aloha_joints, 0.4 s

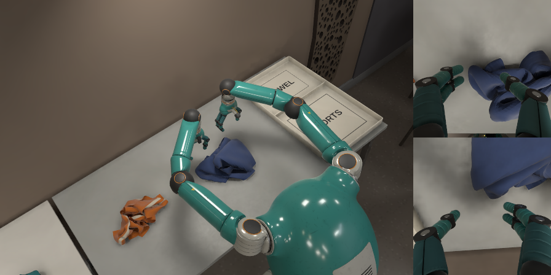R joints 119 37 -70 51 92 -98 -50, 651 -98 932, 0 0 -100, -1 100 0, 78, tips 0 -49 146, 12 46 147, -12 46 147. L joints 112 42 -65 65 -92 98 -42, 624 106 903, 0 0 -100, 0 -100 0, 65, tips 0 41 146, 12 -41 147, -12 -41 147. Torso joints 382. Base. Camera -383 630 2367, 55 -32 -77, -57 -82 -7
[1.953, 0.734, -1.134, 1.136, -1.610, 1.718, -0.740, 0.52, 0.000, 0.041, 0.146, 0.012, -0.041, 0.147, -0.012, -0.041, 0.147, 2.074, 0.650, -1.230, 0.894, 1.598, -1.710, -0.872, 0.62, 0.000, -0.049, 0.146, 0.012, 0.046, 0.147, -0.012, 0.046, 0.147, 0.382, 0.000, 0.000, 0.000]

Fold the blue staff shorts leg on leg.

[1.956, 0.692, -1.143, 1.085, -1.624, 1.698, -0.752, 0.43, 0.000, 0.037, 0.145, 0.012, -0.036, 0.146, -0.012, -0.036, 0.146, 2.072, 0.629, -1.234, 0.843, 1.587, -1.699, -0.905, 0.56, 0.000, -0.046, 0.146, 0.012, 0.043, 0.147, -0.012, 0.043, 0.147, 0.382, 0.000, 0.000, 0.000]
